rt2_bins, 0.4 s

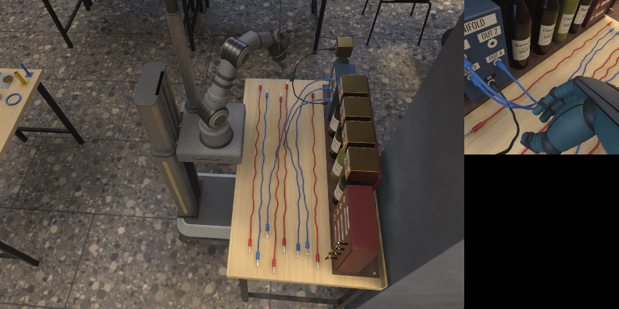R 384 332 249, 34 44 -83, 30 -89 -35, 24, tips 13 21 104, 18 58 105, 4 58 105. Base. Camera 271 -875 1476, -9 52 -85, 100 8 -5

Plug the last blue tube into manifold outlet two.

0 95 130 112 108 127 181 178 128 128 128 128 128 128 128 128 128 128 128 128
